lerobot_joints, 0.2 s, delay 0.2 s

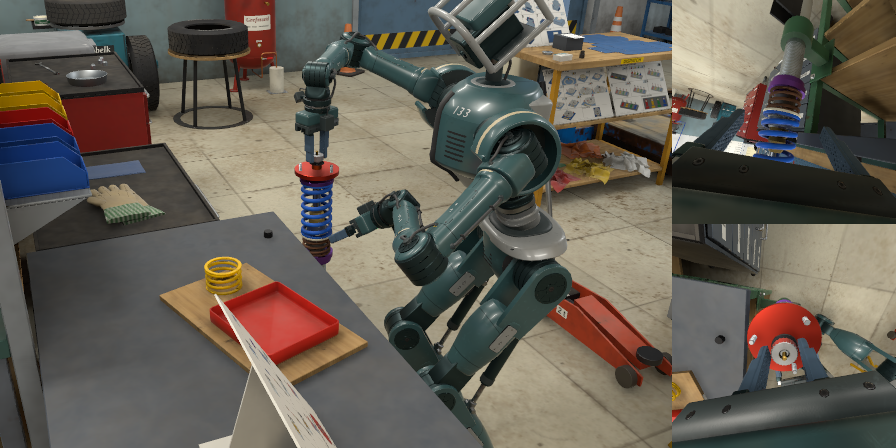R joints 112 43 -101 110 -74 89 119, 416 -161 985, 1 -1 -100, -80 -60 0, 39. L joints 57 26 -99 125 4 -59 66, 345 -78 804, 51 -63 -59, 78 63 0, 105. Torso joints 332. Base. Camera 680 1502 1602, -17 -88 -43, -98 18 2
{"right_j1.pos": 112.2, "right_j2.pos": 42.6, "right_j3.pos": -100.9, "right_j4.pos": 110.3, "right_j5.pos": -73.9, "right_j6.pos": 89.0, "right_j7.pos": 118.9, "right_grip.pos": 35, "left_j1.pos": 56.6, "left_j2.pos": 26.4, "left_j3.pos": -99.4, "left_j4.pos": 125.4, "left_j5.pos": 4.5, "left_j6.pos": -58.5, "left_j7.pos": 65.6, "left_grip.pos": 95, "t1.pos": 331.5, "forward.pos": 0.0, "left.pos": 0.0, "turn_left.pos": 0.0}

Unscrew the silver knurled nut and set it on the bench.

{"right_j1.pos": 112.2, "right_j2.pos": 42.6, "right_j3.pos": -100.8, "right_j4.pos": 110.3, "right_j5.pos": -73.9, "right_j6.pos": 89.0, "right_j7.pos": 118.5, "right_grip.pos": 19, "left_j1.pos": 56.6, "left_j2.pos": 26.4, "left_j3.pos": -99.4, "left_j4.pos": 125.4, "left_j5.pos": 4.5, "left_j6.pos": -58.5, "left_j7.pos": 65.6, "left_grip.pos": 95, "t1.pos": 331.5, "forward.pos": -0.1, "left.pos": -0.2, "turn_left.pos": 0.0}
